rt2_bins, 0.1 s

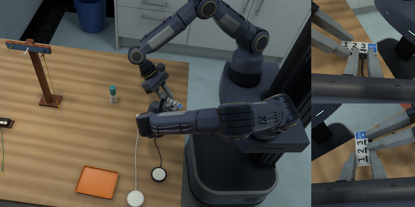R 438 51 56, -59 44 -67, 60 80 0, 24. L 422 91 56, -51 -71 -49, -81 58 0, 14. Camera 592 815 1009, -8 -61 -79, -100 4 7

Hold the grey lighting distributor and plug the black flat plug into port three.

0 128 128 128 128 128 128 254 127 127 128 128 128 128 187
